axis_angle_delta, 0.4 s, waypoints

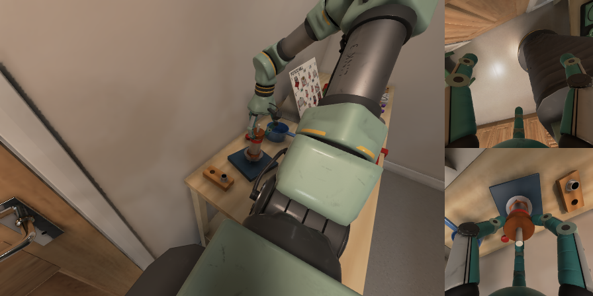R 228 -593 176, 0 0 -100, 93 37 0, 48, tips 0 -33 147, 31 14 146, -25 16 145. L 282 136 222, 0 0 -100, 0 -100 0, 142, tips 0 82 147, 71 -41 147, -71 -41 147. Base. Head -59 41. Camera 67 -75 551, 39 -64 -66, -85 -52 0

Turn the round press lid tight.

right position: 0.0 0.0 0.1; rotation: -0.01 0.01 1.00 1.2; gripper: 3.3; thumb: 0.0 1.8 -0.6; index: -2.1 -1.1 -0.8; middle: 1.2 -1.6 -0.7
left position: 0.0 0.0 0.0; rotation: -0.84 -0.50 -0.20 0.1
base: 0.0 0.0 0.0
